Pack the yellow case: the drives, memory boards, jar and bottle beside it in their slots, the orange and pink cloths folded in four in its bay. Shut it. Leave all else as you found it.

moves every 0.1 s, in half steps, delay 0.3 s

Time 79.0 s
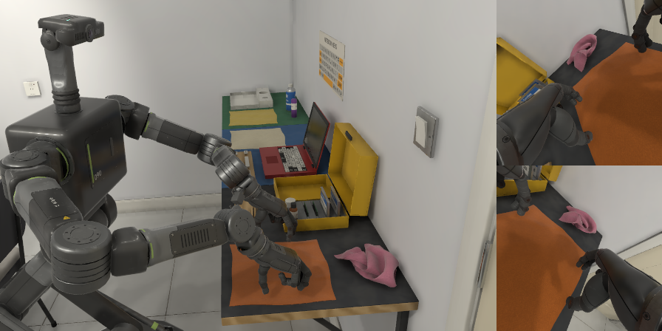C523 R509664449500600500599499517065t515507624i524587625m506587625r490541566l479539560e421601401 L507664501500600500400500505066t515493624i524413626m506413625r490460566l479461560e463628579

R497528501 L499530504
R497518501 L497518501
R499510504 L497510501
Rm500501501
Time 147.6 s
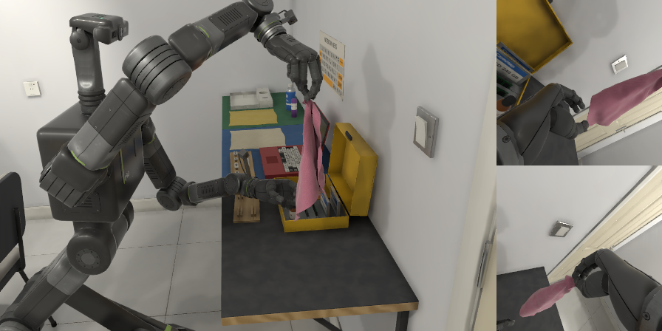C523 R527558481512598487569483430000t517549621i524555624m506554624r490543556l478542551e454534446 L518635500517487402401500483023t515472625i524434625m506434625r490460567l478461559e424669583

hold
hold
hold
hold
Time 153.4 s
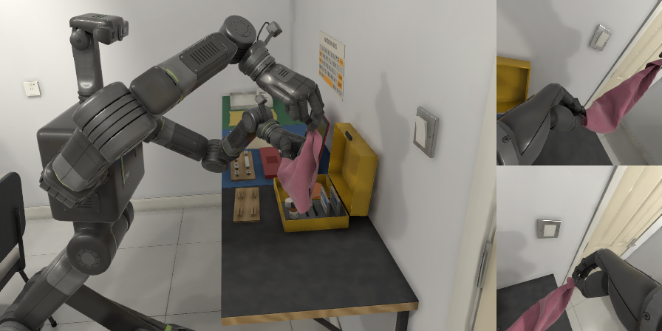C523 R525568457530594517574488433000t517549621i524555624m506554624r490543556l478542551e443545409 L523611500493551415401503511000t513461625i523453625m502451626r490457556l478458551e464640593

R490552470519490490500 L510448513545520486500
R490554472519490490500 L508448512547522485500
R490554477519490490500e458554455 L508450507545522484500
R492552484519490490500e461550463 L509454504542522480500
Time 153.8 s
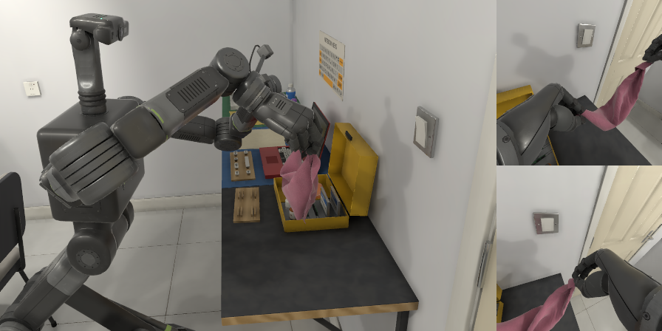C523 R524579451534589531578492437000t517549621i524555624m506554624r490543556l478542551e437556396 L525602503487576437404506527000t513461625i523453625m502451626r490457556l478458551e475620592

R493552495518490492500e468542472 L509460499538524476500t504479492
R495554507516488493500 L509462495535526471500
R496554516516488493500 L510462491534530469500
R496556520516488493500 L510464487532530468500
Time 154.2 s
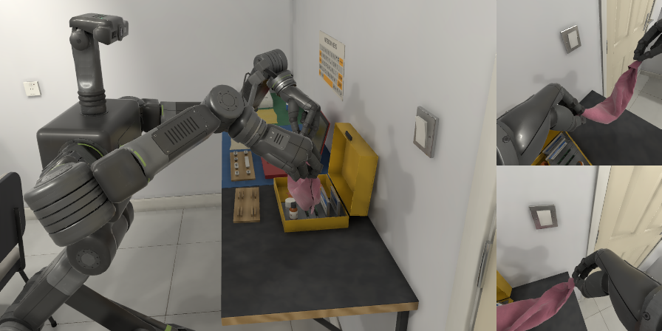C523 R522590447537581545581495442000t517548621i524555624m506554624r490543556l478542551e429567387 L528593505490593465410506543000t513461625i523453625m502451626r490457556l478458551e481602587

R495552517516490493500 L510468487530530469500
R495552517515490495500 L507468488529528471500
R497552518517490494500 L507466488530530469500
R496554520517490494500 L507468488530530469500
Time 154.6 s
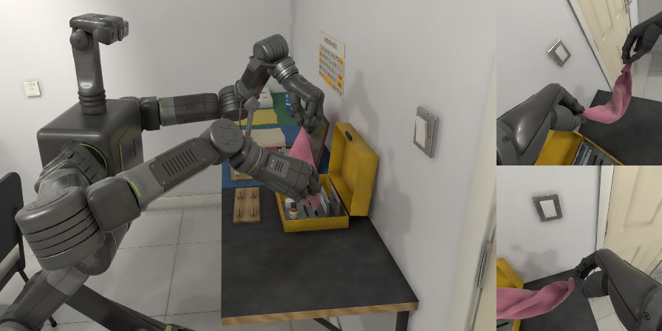C523 R522601450537574556585497448000t517548621i524555624m506554624r490543556l478542551e425575383 L531587504505599488422511562000t513461625i523453625m502451626r490457556l478458551e482590582

R495550517515490495500 L506472490526528472500
R496540516510492496500 L506476491523522475500
R497528512508494497500 L503480497518516481500
R498518510506496496500 L501486498512510487500
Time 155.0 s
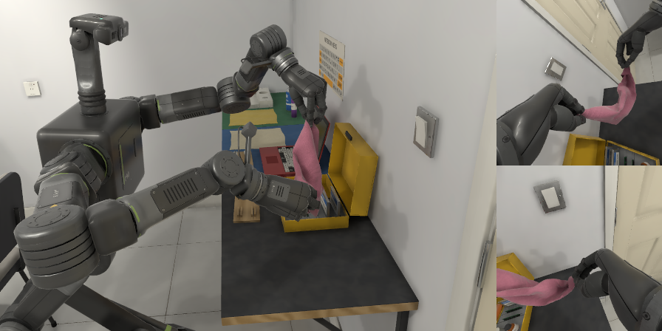C523 R521611454535566567589499454000t517548621i524555624m506554623r490543556l478542551e423581381 L533581502524597505439511579000t513461625i523453625m502451626r490457556l478458551e482582577

R498508506
L499498502501502498500
hold
hold
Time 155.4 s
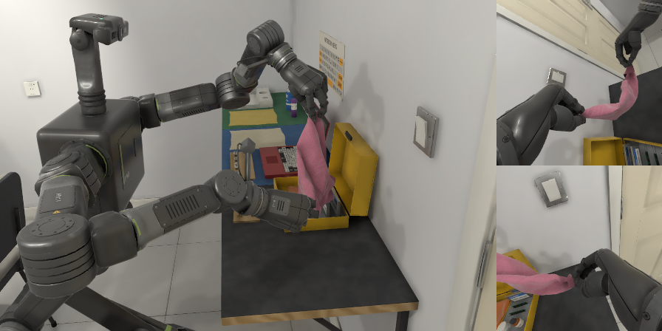C523 R521617456534561571590500457000t517548621i524555624m506554623r490543556l478542551e423585381 L535577501536592513449508585000t513461625i523453625m502451626r490457556l478458551e482578575

hold
hold
L497496503
R499496504 L498496506
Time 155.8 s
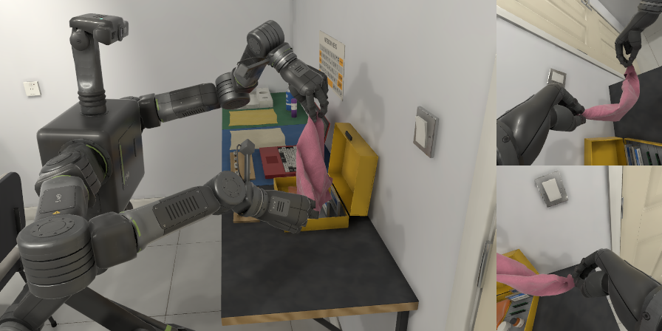C523 R521617456534561571590499457000t517548621i524555624m506554623r490543556l478542551e423585381 L535578501536592513449508586000t513461625i523453625m502451626r490457556l478458551e482578575

hold
hold
R499498504
hold
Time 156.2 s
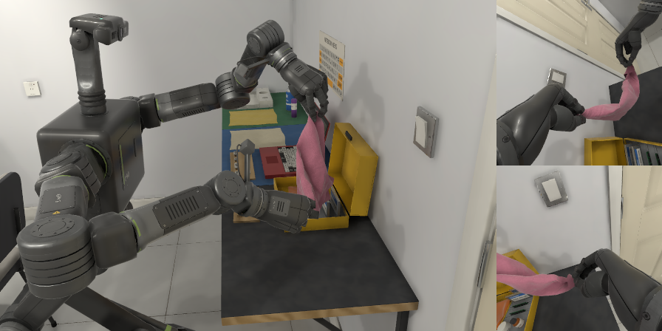C523 R521617456534561571590500457000t517548621i524555624m506554623r490543556l478542551e423585381 L535577501536592513449508586000t513461625i523453625m502451626r490457556l478458551e482578575

hold
hold
Rt500508497i498493498m500495498 L497498503
Rt500501499i499497499m500499499r500499502l500499501
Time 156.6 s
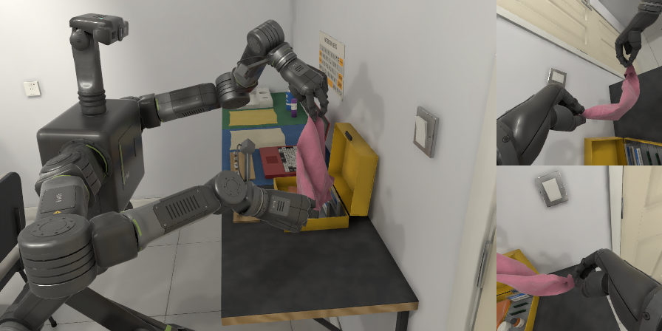C523 R521617456534561571590500457000t517548621i524555624m506554623r490543556l478542551e423585381 L535577501536592513449508586000t513461625i523453625m502451626r490457556l478458551e482578575

Rt499489502i500504500m500506501r500498506l501498505
Rt498482504i500508501m500510502r499499506l500499505
Rt498482504m500511502r500499504l500499504
Rm500506501r500500502
Rt500496500i500502500m500502500r500500502l500500502
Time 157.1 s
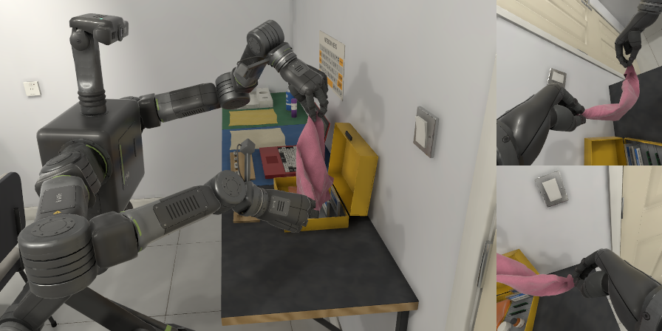C523 R521617456534561571590500457000t517546621i524557625m506554623r490542558l478540553e423585381 L535577501536592513449508586000t513461625i523453625m502451626r490457556l478458551e482578575

Rr500500502l501500502
R497498501t500499500i500502500m500501500r500500502 L497498501
R495498496503500499500t500497500i500503500m500503500r500500502l501500501 L498498499501504496500
R493500491507498499500l500500501 L498498495504508491500
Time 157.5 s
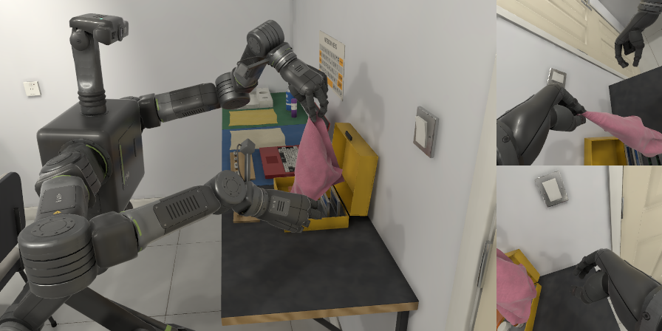C523 R521617456534561571590500457020t515529625i524564626m506565625r490541563l478540557e423585381 L535577501536592513449508586000t513461625i523453625m502451626r490457556l478458551e482578575

R486504481512494496500r500499501 L498500488507516483500
R482510475517490494500 L499500482510522476500
R478524474521488491500 L500502478514528471500
R479536478525488491500 L498502478514528471500
